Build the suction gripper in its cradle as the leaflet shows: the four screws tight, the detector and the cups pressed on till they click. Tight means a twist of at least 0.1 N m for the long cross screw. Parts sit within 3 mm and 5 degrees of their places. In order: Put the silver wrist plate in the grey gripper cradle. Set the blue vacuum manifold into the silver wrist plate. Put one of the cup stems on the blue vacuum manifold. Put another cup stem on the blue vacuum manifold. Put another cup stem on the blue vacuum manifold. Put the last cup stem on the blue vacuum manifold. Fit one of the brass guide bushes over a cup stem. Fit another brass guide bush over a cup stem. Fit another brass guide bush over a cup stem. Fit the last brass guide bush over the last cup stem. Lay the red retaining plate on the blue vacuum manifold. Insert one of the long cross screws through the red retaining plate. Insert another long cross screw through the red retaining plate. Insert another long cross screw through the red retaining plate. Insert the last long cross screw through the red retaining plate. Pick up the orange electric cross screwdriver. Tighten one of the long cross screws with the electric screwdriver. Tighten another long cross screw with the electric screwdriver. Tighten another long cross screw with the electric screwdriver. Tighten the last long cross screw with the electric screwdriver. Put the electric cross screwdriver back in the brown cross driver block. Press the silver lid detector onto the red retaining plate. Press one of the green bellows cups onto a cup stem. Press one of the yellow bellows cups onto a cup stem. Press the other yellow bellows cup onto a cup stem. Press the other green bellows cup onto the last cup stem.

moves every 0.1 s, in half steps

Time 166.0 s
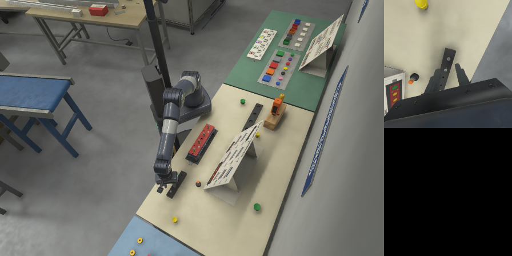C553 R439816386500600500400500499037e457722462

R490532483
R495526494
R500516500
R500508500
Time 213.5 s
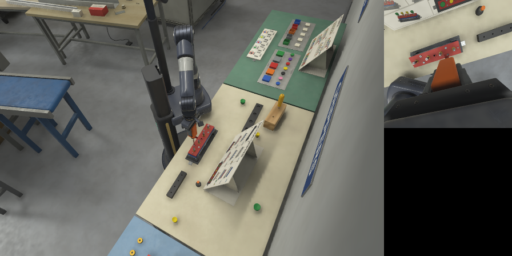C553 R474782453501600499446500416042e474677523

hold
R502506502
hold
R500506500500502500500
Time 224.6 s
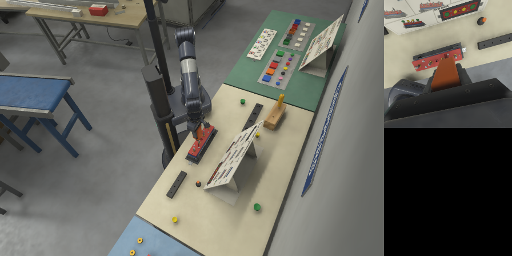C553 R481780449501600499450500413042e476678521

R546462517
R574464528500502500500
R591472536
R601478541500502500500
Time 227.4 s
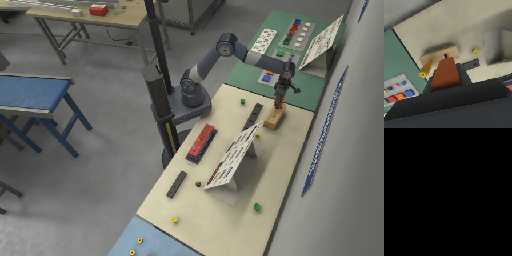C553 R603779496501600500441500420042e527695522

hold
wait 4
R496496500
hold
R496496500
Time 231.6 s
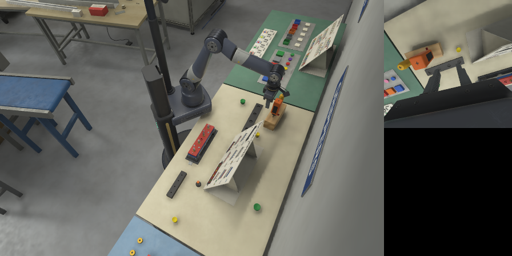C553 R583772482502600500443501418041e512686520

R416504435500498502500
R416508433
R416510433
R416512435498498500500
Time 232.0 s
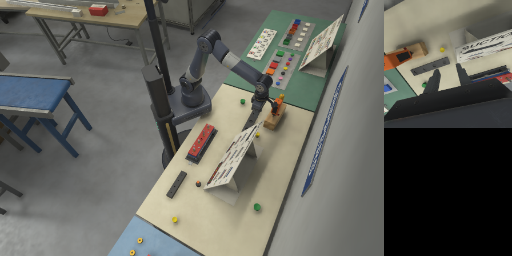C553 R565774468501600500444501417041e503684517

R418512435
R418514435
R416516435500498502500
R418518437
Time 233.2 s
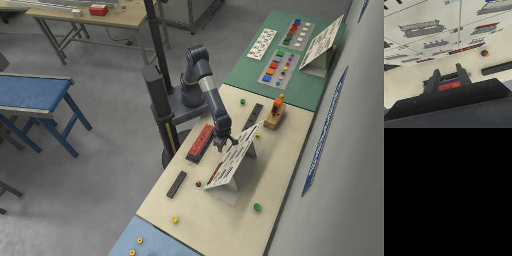C553 R512788425501600500447501415041e489689495

R425534440498498500500
R423540440
R425542440
R427546442
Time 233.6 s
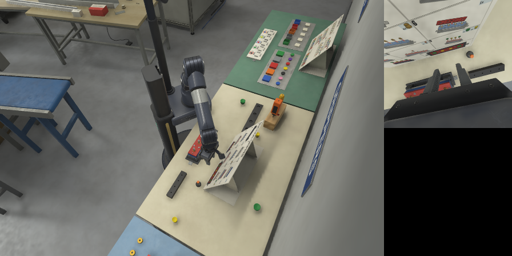C553 R495796411501600500448500415041e484696483

R429554444500498502500
R436558451
R447562458498498500500
R458560469
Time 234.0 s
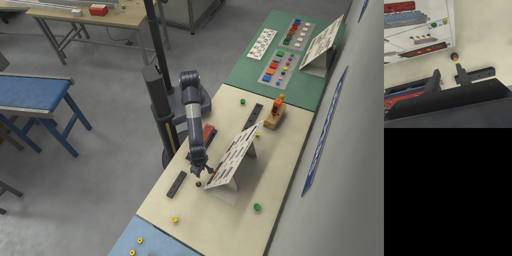C553 R482807401500600500448501414041e478707471

R474556481
R487544491
R496534496
R500520500
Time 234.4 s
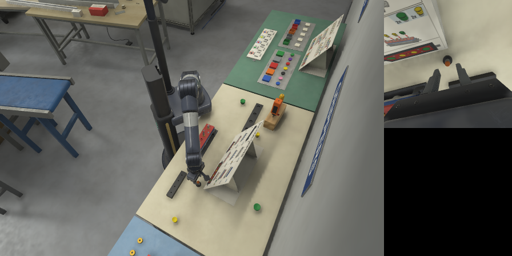C553 R477819396501600500449500414041e476713466

R502512502
hold
R500500502
hold
hold
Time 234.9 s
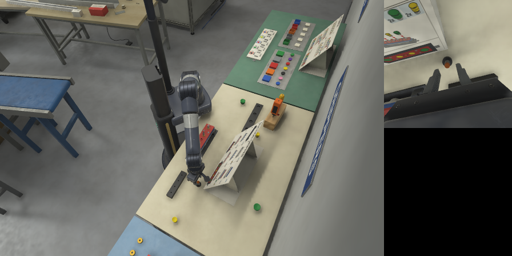C553 R477821396500600500449500414041e476714465

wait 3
R504498504
hold
R502498504
hold
hold
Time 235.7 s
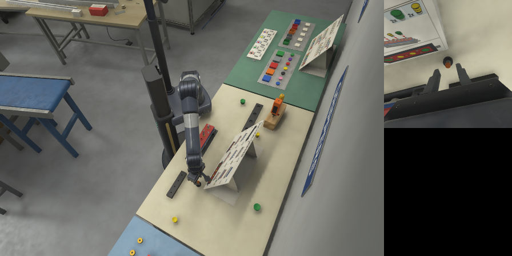C553 R477821397500600500449500414041e476714466

R500514502
R500528502500500500488
R500540502
R502542502
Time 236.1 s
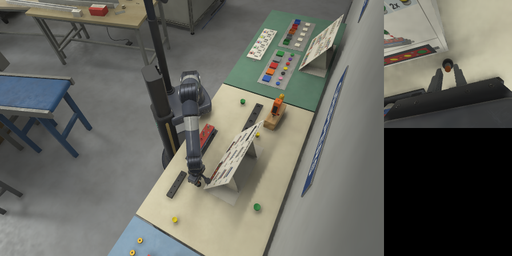C553 R477828396500600500449500414029e476717464

R502532502
R500518502
R500506502
hold
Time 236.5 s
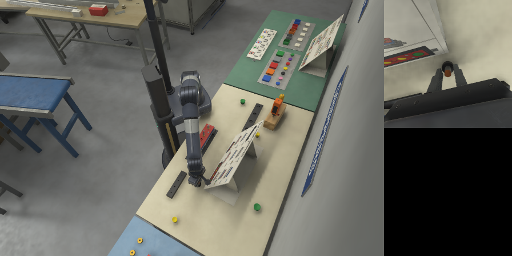C553 R477832396500600500449500414029e476720462

R500498502500500500471
hold
hold
hold
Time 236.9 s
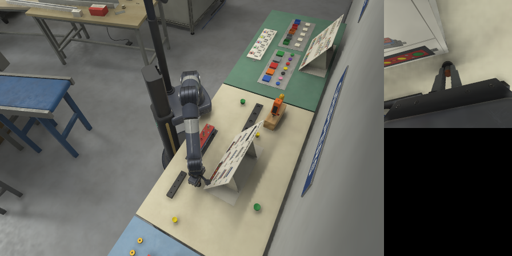C553 R477832396501600500449500414015e476720462

hold
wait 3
R502484502
R502466504
R501448510500508500500
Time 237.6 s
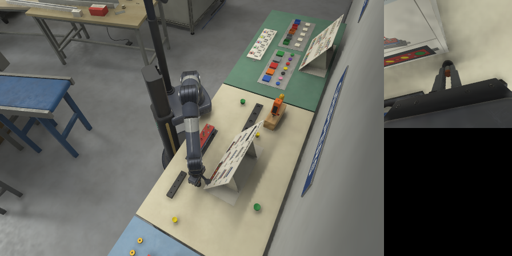C553 R478830396501600500449500414014e476718463

R502436518500516500500
R504430538500526500500
R509430557500532500500
R510438573502534500500
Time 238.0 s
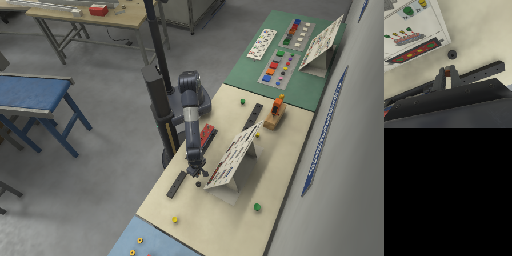C553 R478816402501600499437500423014e477706472

R509448581502536500500
R510456585502536502500
R512462591500536502500
R512470591500536500500
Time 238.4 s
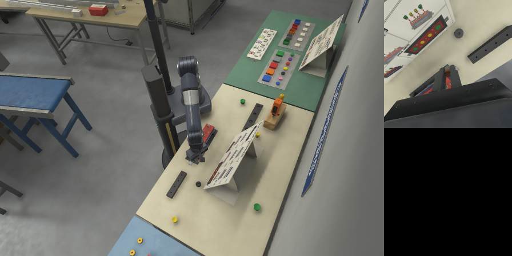C553 R480805422500600499416500445014e477693487

R511476595502536500500
R513484595502534500500
R513490595500534500500
R513496597500536500500
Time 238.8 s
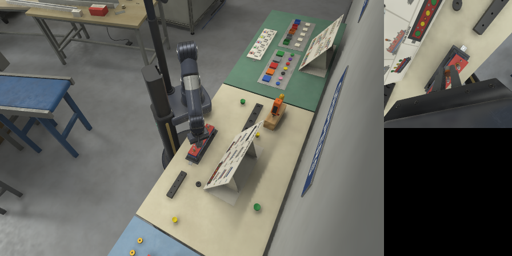C553 R483801442500600499405500469014e478684503

R511504593502536500500
R510516583502532500500
R510528571500528500500
R508538551500522500500
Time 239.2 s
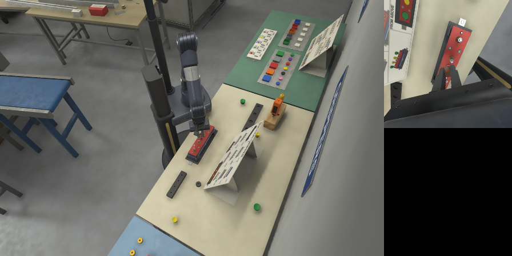C553 R485804459500600500400500491014e478680512

R506540532500516500500
R502536514
R500528504
R500516500
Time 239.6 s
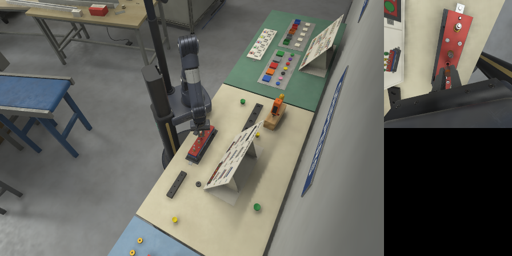C553 R485812465500600500400500500014e479682507

R500506500500502500500
hold
hold
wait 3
R500502500
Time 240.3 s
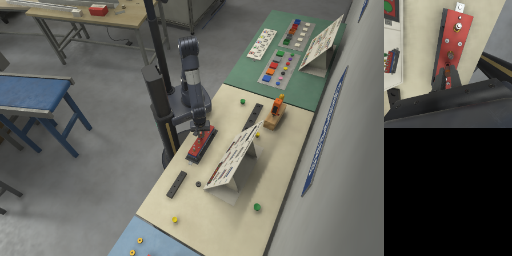C553 R485813464500600500400500501014e479682507

hold
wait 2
R502500500
R502502498
R502504498
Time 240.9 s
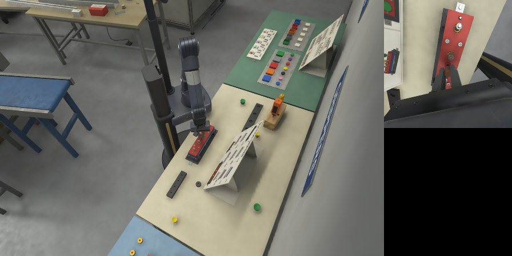C553 R485814464500600500400500501014e480682506

R502506500
R502508502
R500510502
R500510502
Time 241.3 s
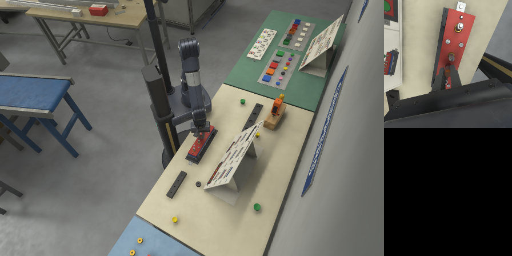C553 R485816464500600500400500501014e480683504

R500508500
R502508500
R502508500
R502506500
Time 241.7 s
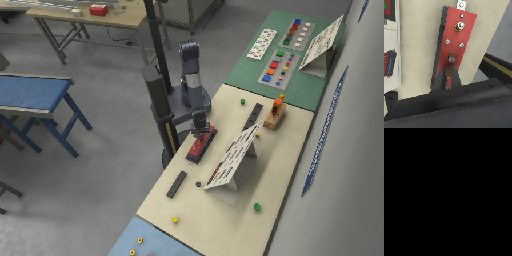C553 R485817464500600500400500501014e480684502

R502504500
R502504500500500498500
hold
hold
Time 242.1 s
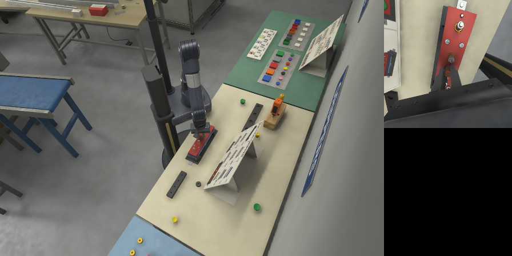C553 R485818464500600500400500501014e480684502

hold
R502500500
R502496500
hold
hold
hold
R500500500500500500500
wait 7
R500500500500500500514
R500500500500500500509
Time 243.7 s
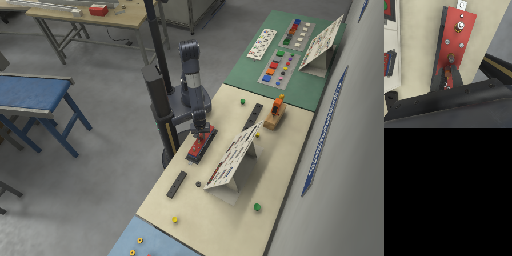C553 R485818464500600500400500501019e480684502

hold
hold
R502496502
R502486502
R502476500
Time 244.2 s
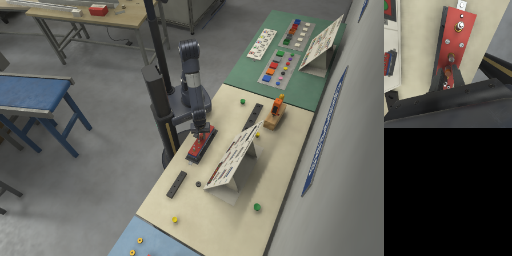C553 R485817464500600500400500501023e480684503

R500468500
R505464506500498500538
R518464518500494500500
R534468536500488500500
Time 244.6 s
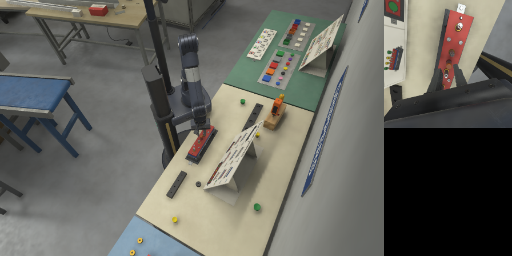C553 R487809466500600500400500499033e479680512

R553476558500480500500
R567484573500474500500
R573490578500472500500
R571494578500472500500
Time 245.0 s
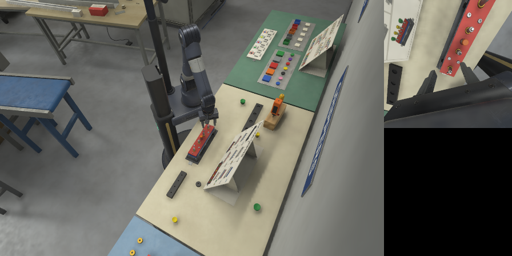C553 R500805480500600499402500482061e481677524

R573498578502470498500
R573502578502470498500
R573504578502472500500
R574506580502472500500
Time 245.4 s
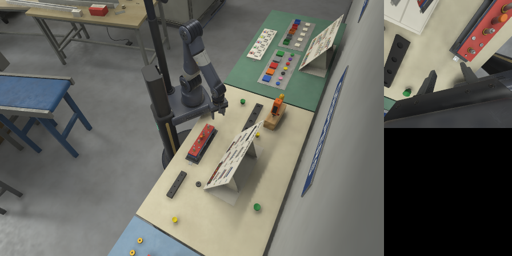C553 R516805497500600499408499461061e484677531

R573508578502470498500
R573510578502470498500
R575510578502472498500
R575512578502472498500
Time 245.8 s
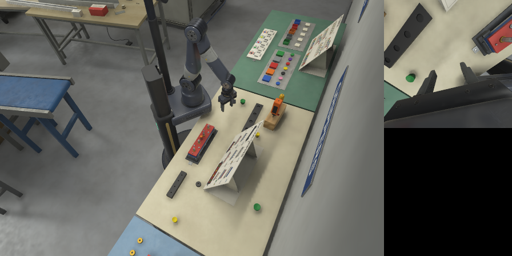C553 R531807514500600499418500442061e490677533

R575516578502470500500
R573518578502470500500
R573522576502472498500
R571526576502472498500
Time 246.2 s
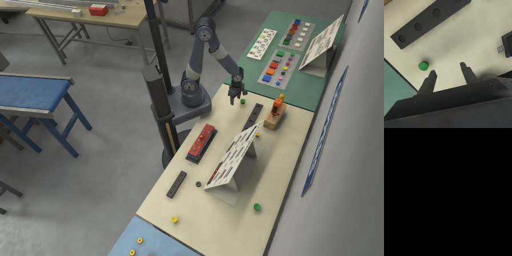C553 R545810528500600499431499428061e503680536

R566530569502472500500
R557532560502476500500
R543534545502482498500
R532536533502488498500
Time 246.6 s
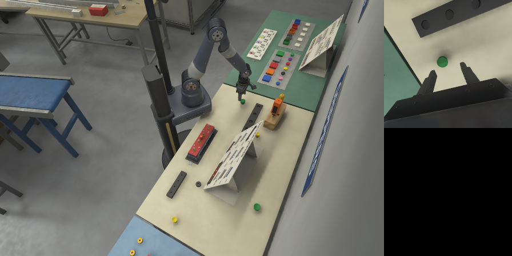C553 R559817544500600500447500415061e517686542

R516532516
R505526506500498500500
R500514500500498500500
R502506500
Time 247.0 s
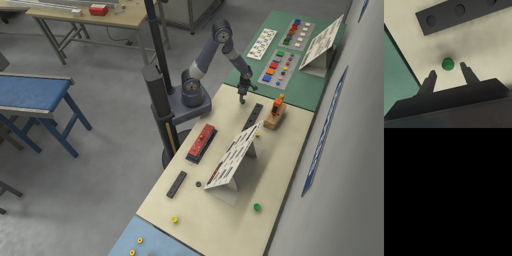C553 R561823546500600500449500414061e523690544

R500502498
hold
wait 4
R498500498
hold
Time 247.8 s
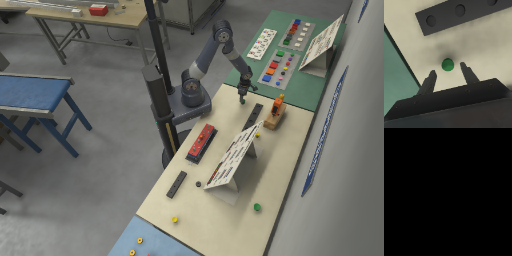C553 R561823546500600500449500414061e523690543

hold
R500502500
R500514500
R500528500502500500488
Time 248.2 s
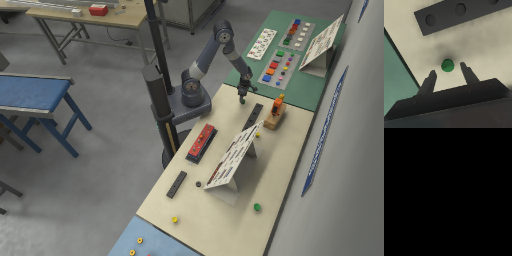C553 R561826546500600500449500414061e524691543

R500540500
R500542500
R500532500
R498518498
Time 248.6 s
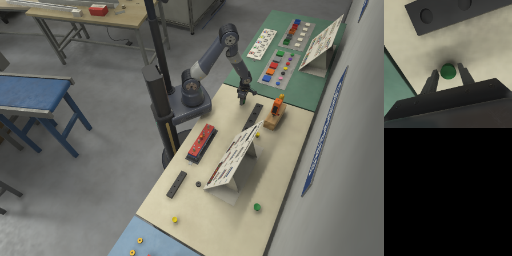C553 R561833546500600501449501414049e531696544

R498506498
R498502498
hold
R500500500500500500460
R500500500500500500460
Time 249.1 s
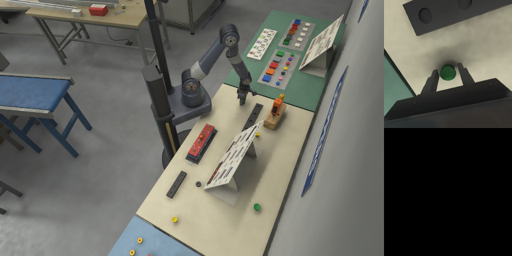C553 R561834546500600501449501414048e532696544

R500498500500500500460
R498498498500500500465
hold
hold
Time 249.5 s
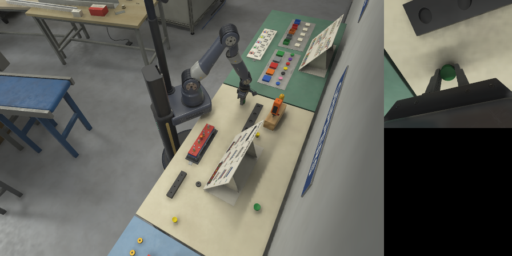C553 R561834546500600501449501414034e532696544

R500500500
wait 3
R498484498
R496466496
R482446482
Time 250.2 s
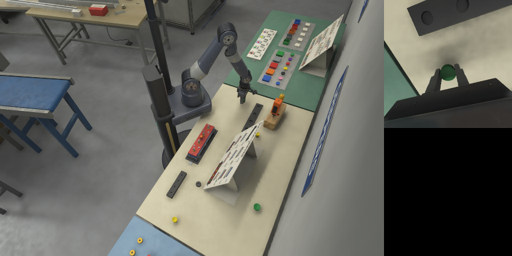C553 R561831545500600501449501414034e529694543

R464432466
R446430450
R437440441
R430448435
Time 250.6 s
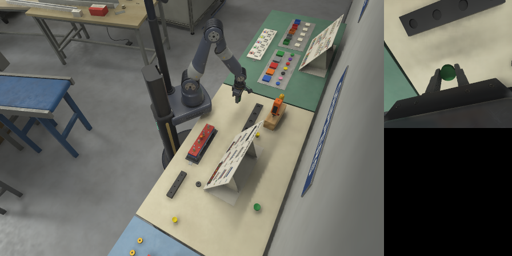C553 R549815534501600501449501414034e511684538

R428454432
R425462428
R423466426
R423470428
